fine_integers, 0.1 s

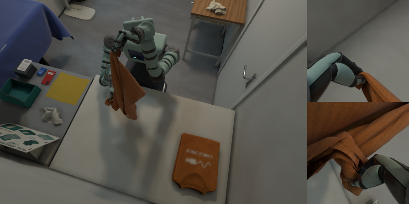R 535 -59 263, 61 -3 -79, 75 35 57, 1, tips 9 30 105, 18 41 105, 2 46 107. L 526 60 771, 94 -25 -21, -21 5 -98, 0, tips 12 -30 105, 18 -42 105, 4 -44 106. Base. Camera 938 335 1315, -40 -11 -91, -29 96 1
53496,-5947,26310,14645,20797,4667,85,879,3006,10513,1785,4086,10504,247,4616,10656,52631,6045,77084,-12121,15735,-12674,43,1172,-3001,10525,1833,-4171,10540,419,-4437,10641,0,0,0

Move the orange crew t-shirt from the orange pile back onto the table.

53514,-5948,26274,14624,20800,4651,0,1479,5406,9413,1685,3186,10004,347,4316,10256,52623,6054,77124,-12120,15728,-12689,0,1919,-7429,7655,1328,-1215,8649,420,-2741,9576,2,-4,0
